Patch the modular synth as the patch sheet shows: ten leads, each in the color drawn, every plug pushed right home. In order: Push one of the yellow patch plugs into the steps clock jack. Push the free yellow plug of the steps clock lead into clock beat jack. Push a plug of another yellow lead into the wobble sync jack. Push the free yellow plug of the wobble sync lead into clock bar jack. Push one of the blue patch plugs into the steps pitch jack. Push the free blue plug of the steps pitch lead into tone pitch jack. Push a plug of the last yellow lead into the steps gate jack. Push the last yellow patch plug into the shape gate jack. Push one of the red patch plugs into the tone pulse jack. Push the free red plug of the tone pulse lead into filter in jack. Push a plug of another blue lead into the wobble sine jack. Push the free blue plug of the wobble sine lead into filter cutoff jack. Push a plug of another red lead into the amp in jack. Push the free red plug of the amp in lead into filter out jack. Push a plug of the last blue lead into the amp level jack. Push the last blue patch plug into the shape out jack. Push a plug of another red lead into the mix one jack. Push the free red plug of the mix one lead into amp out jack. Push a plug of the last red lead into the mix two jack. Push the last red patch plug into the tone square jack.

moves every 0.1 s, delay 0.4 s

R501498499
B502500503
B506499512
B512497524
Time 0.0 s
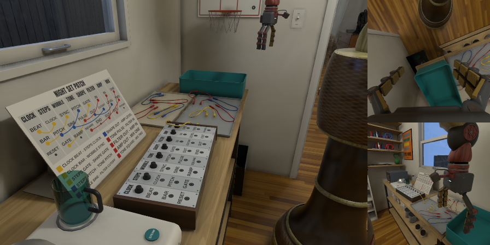C525 R609552601500600500440500420132e654404546

B518496537
B523496548
R500500500 B528496558
B533495567
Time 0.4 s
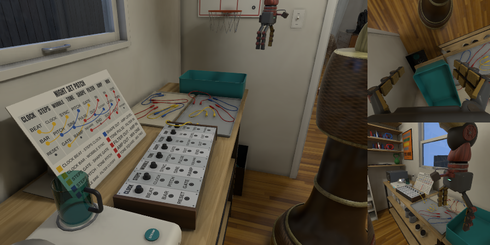C525 R604551599500600500442500418132e650405547

B536494574
B538494578
B540494581
B540494582
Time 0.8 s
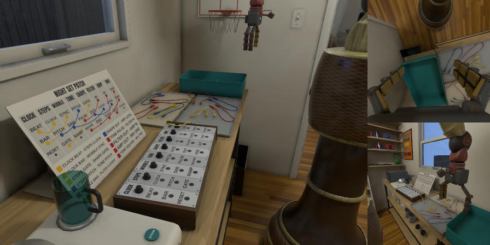C525 R585552594500600500454500411132e640405547

B540494581
B538495577
B535495572
B531495565
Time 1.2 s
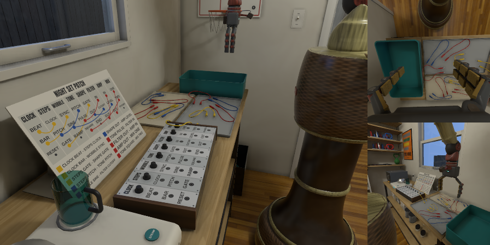C525 R554552578501600500475500403132e619405545

B527495556
B523496546
B517497534
B511498522
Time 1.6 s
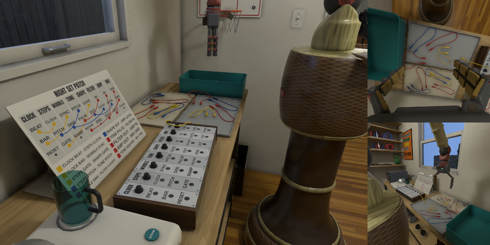C525 R529552556501600500496500400132e599404538

hold
hold
hold
hold
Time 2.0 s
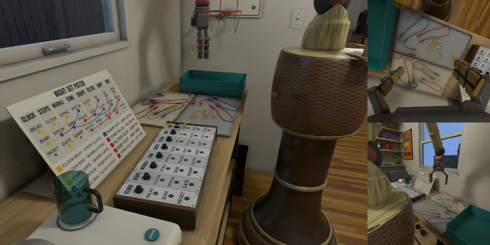C525 R517552541501600500509500400132e587404530

hold
hold
hold
hold
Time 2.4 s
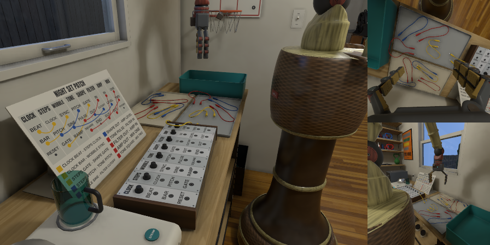C525 R517552540500600500509500400132e587404530

hold
R502500500
R501505500e496509500
R500513500e496517500
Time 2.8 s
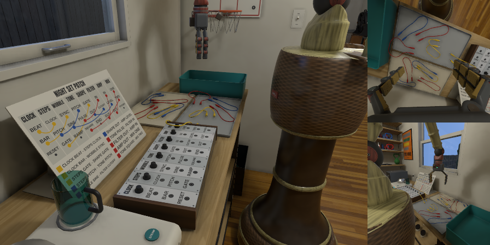C525 R517552540501600500509500400132e586404530

R501520500e496524500
R501524500e495526500
R502526500e494527501
R502523500e495525500
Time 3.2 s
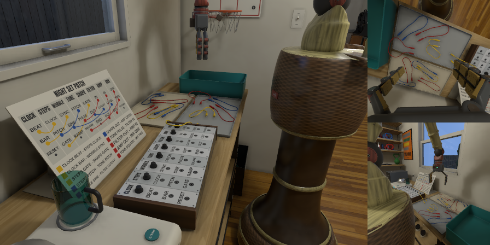C525 R517554540500600500509500400132e586405530

R501520500e496524500
R501519500e497523500
R501520500e497524500
R501520500e497524500
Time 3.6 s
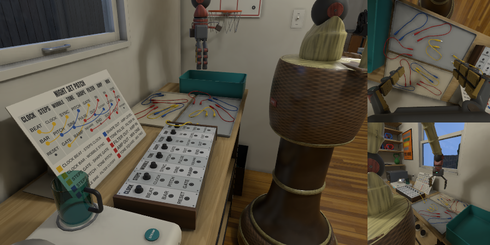C525 R517564540501600500509500400132e585415530

R501520500e497524500
R501520500e496524500
R501520500e496523500
R501517500e497522500
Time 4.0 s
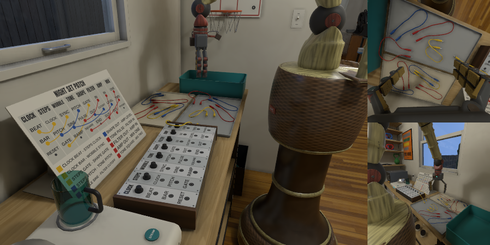C525 R517573540501600500509500400132e585424530

R501512500e501519500
R501505501
hold
hold
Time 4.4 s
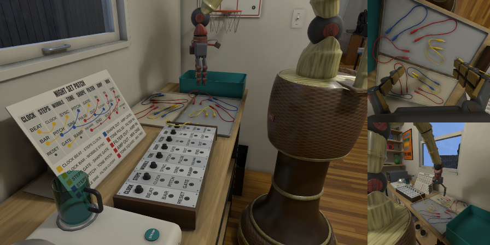C525 R517583540501600500509500400132e585435530

hold
hold
R501500493500503500460
R501501486500509500460
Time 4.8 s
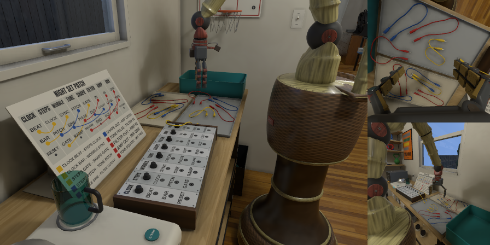C525 R517584540500600500509500400132e586437530

R500503478500526500460
R499504473500542500500
R499505470500551500500
R500505471499553501460
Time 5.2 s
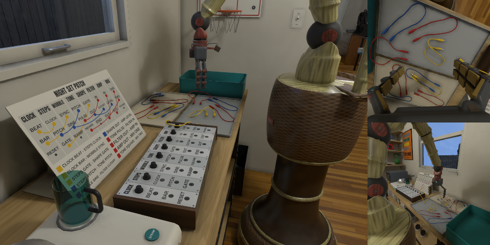C525 R517585538501600500503500400132e586437529

R500505472499554501460
R500505473499554500460
R500505473499553500460
R500507473500553500460
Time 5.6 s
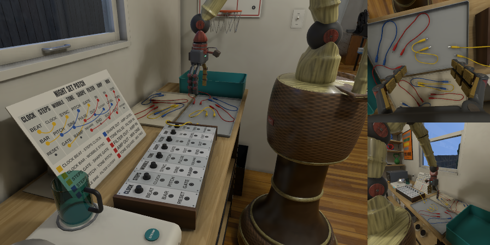C525 R516587528501600501449501414118e585438525

R499509473500554501460
R499512475499553501460
R499518478499544501460
R500524482499533500465
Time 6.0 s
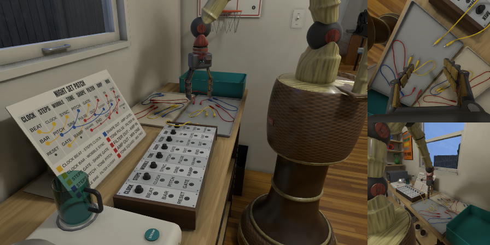C525 R516590516501600500404501474082e583439520

R501521489499519500500
R501514496
hold
R501500502
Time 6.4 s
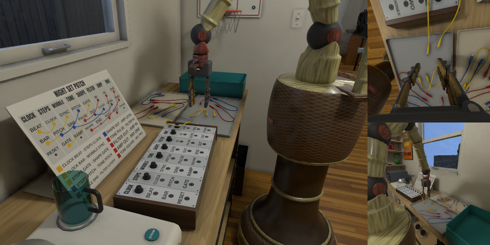C525 R516597506500600501408500540045e579443515

hold
hold
hold
hold
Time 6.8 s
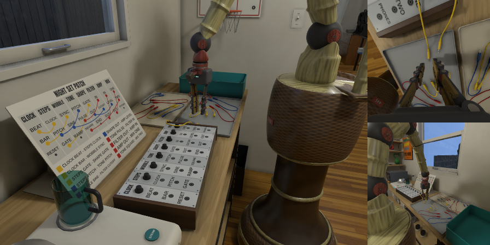C525 R515602504500600500414500550024e575447513

R501498501
R502497502
hold
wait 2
R497505494
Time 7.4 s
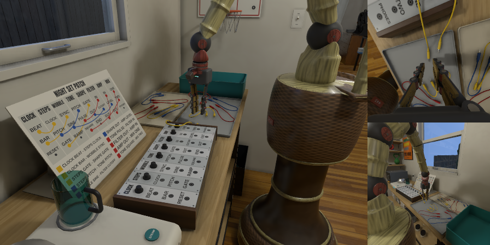C525 R515602504500600500413500550024e575447513

R493514487
R490524481501501500500
R489529481
R493524487
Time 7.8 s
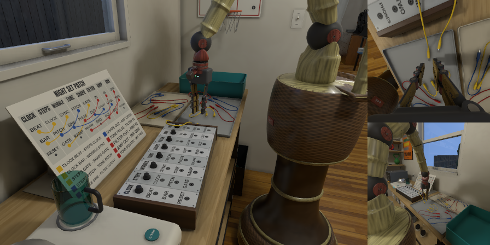C525 R516602504500600500413500550024e576447513

R498514496
R502504501
hold
hold
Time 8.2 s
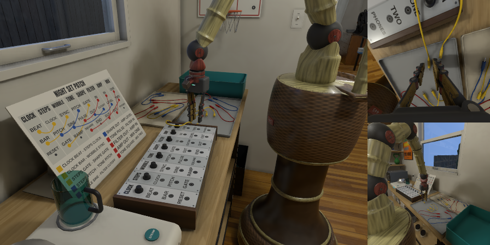C525 R511612496501600501414500551024e567456507

hold
hold
hold
R501499501
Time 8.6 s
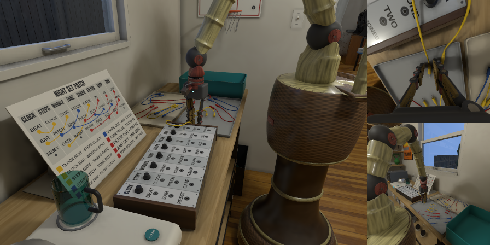C525 R511615496500600501414500551024e566457507

R501501502
R501503501
R500504501
R501498501
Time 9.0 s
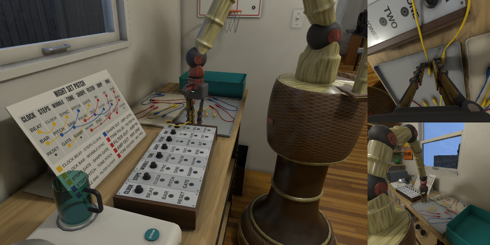C525 R511615496500600501414500551024e566457507

hold
hold
R501499501
hold
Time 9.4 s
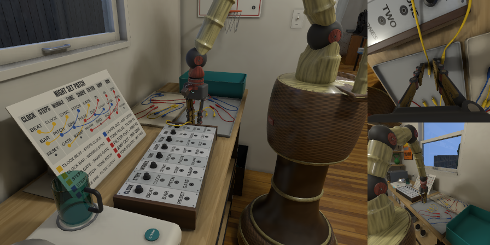C525 R511616496500600500414500551024e566457507

hold
R501499501
R501500501500500500476
hold
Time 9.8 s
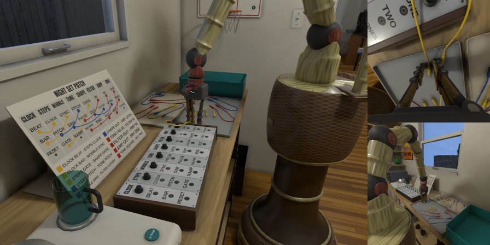C525 R511616496500600501414500551024e566457507

hold
hold
hold
hold
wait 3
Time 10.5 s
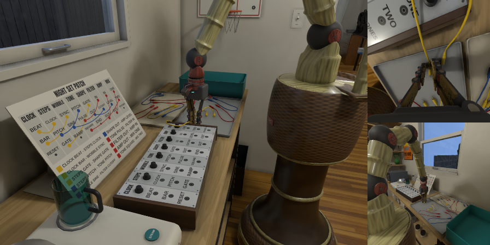C525 R511616496500600501414500551012e566458507

hold
hold
hold
R501490501
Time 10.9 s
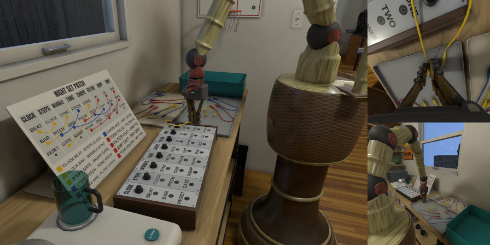C525 R511616496500600501414500551008e566458507

R501478501
R500458500
R501442500500499500500
R501432500500494500500
R501432501501487500500
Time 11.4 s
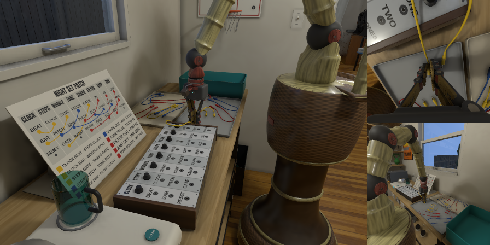C525 R511614496500600501414500551008e568455507

R501439501501480499500
R500445500502475498500
R500450500502471498500
R501452500503468498500
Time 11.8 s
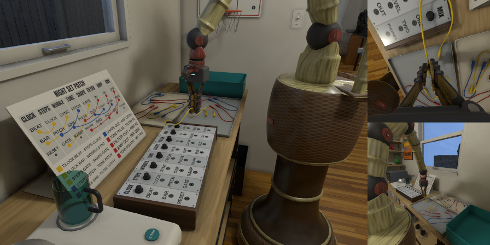C525 R511595496499600501412499548008e578444509

R502452500503462498500
R502452499504456498500
R501452499505450498500
R501452499506446497500
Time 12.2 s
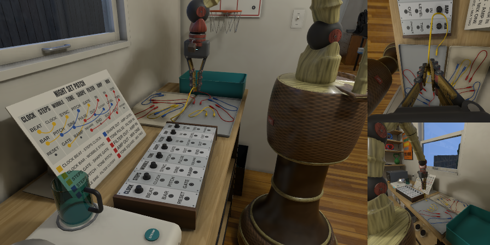C525 R511572496499600503401499517008e590434511

R501452499506445496500
R501452499507445496500
R502453499508445495500
R502453498508445495500
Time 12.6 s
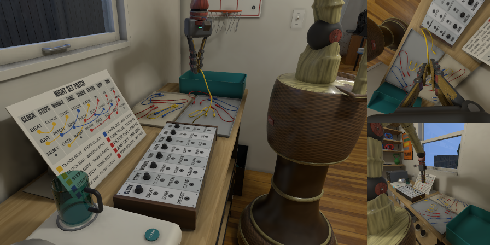C525 R512553495498600508410502457008e600428511

R502454496509445494500
R502455494510445494500
R503457490511445493500
R505461488512446493500
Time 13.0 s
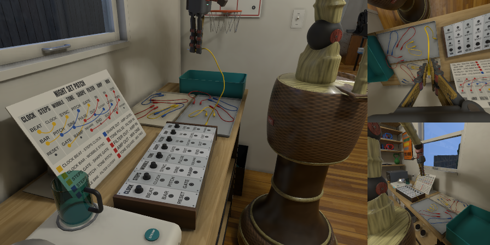C525 R512534494495599515466512407008e609424512

R506468484514446492500
R507474481515447492500
R508481476515447491500
R509488472516448490500
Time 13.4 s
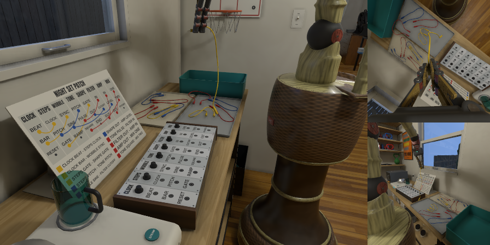C525 R513515491488597522543525413008e616420512

R511494466516451490500
R513497462515456491500
R512498464513463493500
R511499470510469494500
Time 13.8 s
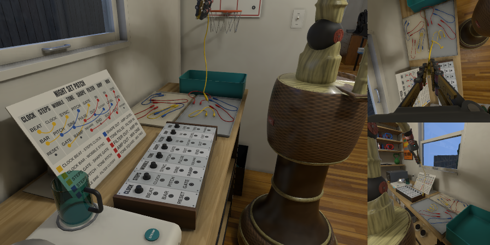C525 R516504481478593530594528483008e622419510

R509499475509474495500
R508498478509477495500
R508498478508481496500
R508498478506485497500
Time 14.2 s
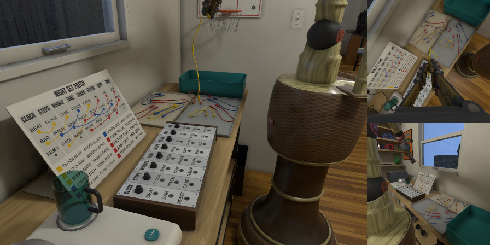C525 R520503466469589534589514544008e623419506

R506499484503491498500
R504499491
hold
hold
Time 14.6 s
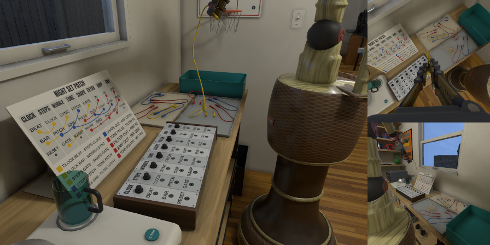C525 R523503457464587535573503568008e623419503

hold
R502498501
hold
hold
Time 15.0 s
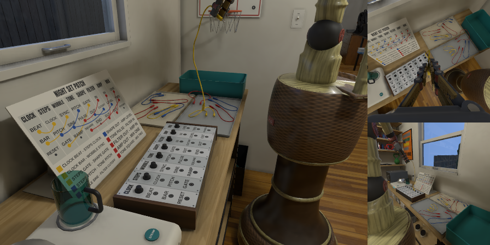C525 R525504452463586534568499574008e623420502

hold
R502498502
hold
hold
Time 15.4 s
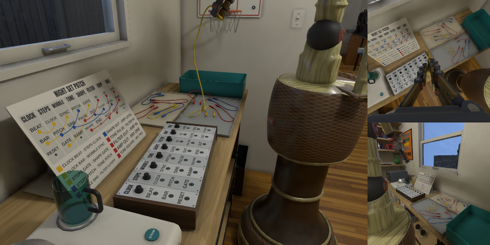C525 R525503452463587534568500574008e623420502

hold
R500502500
R499509497
R495523491
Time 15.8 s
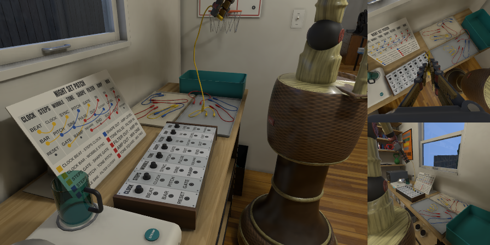C525 R525503452463587534568500574008e623420502

R492534482
R489539468
R487535455501499502500
R487531448503496507500
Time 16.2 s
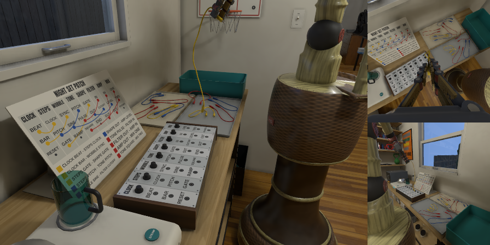C525 R524506451463587534568500574008e621421499

R488528446506493513500
R488527446509490518500
R487529449511488522500
R486538457512487524500
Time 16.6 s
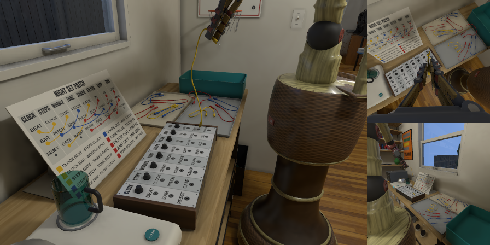C525 R520520439463586535568499574008e613426489

R485547467512486524500
R486555481512486524500
R486558489512486524500
R483557489512486524500
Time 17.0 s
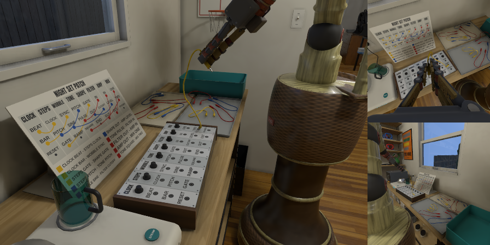C525 R514535414437567539557504582008e607441464

R478553482512487523500
R472547473512488522500
R468541467510489519500
R469536467506492513500
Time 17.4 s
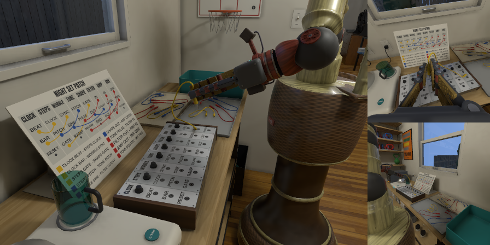C525 R508558405413536535539505592008e602462446

R474532472503495506500
R484526483501497502500
R494520494
R499512500
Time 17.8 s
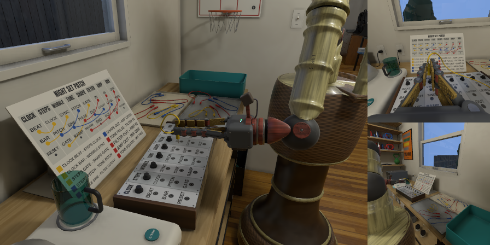C525 R496578393403505525525500597008e593494433

R500506501
hold
hold
R501498501
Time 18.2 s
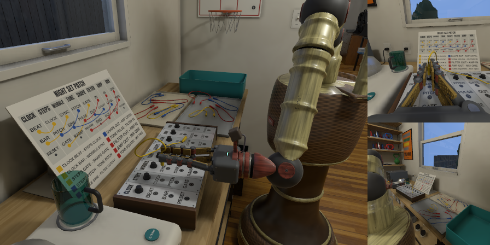C525 R490589387402502522522499598008e590506430

hold
R501498502
R501501502501500501500
R500506503502500502500
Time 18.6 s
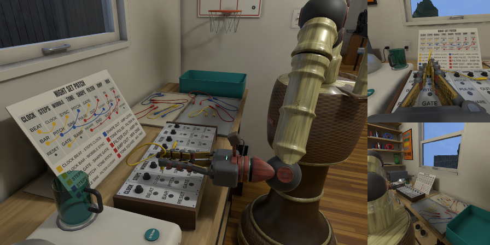C525 R490590386402502522521499598008e590507430

R501512502
R501514502
R501511501
R501508501
R501507502
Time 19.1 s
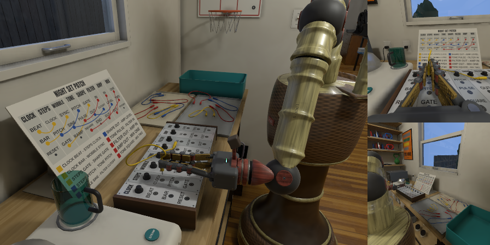C525 R490593387402500522522498598008e590509430

R501508502
R501510501
R501511501
R501513502
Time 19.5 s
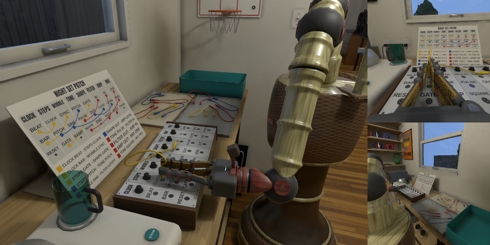C525 R490598387402499522522498598008e589514429

R501515502
hold
R501512502
hold
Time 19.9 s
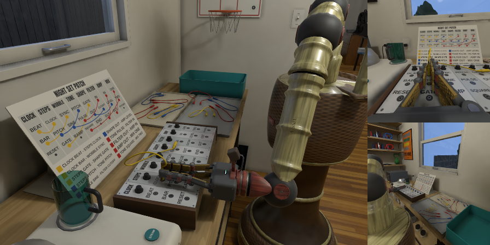C525 R490600387402498522522498598008e589518429

hold
R502505502
R502500502500499497510
R502499502500499497509
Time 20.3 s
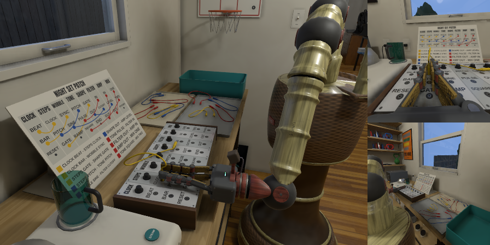C525 R490600387403497522522498597008e589520428

hold
hold
hold
hold
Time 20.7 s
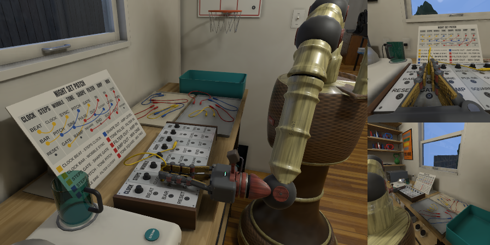C525 R489601387402498522522498598008e589519429

R502496502
R507496500
R515497497
R534497493
